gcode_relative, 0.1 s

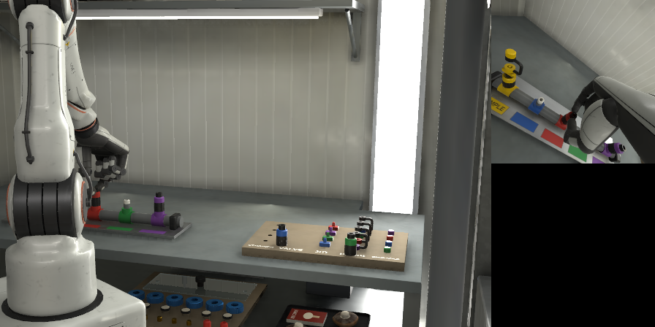R 402 411 80, 0 0 -100, 87 49 -1, 7, tips 24 46 155, 26 84 156, 9 64 89, -14 61 80, -32 59 72. Base. Camera -445 -993 472, 69 70 -19, 71 -70 1

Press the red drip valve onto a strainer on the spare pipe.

G91 G1 X-0.7 Y0.6 Z0.0 A0.0 B0.0 C0.0 S4.4
M100 (thumb) -0.8 -7.0 2.0
M100 (index) -1.6 6.0 2.1
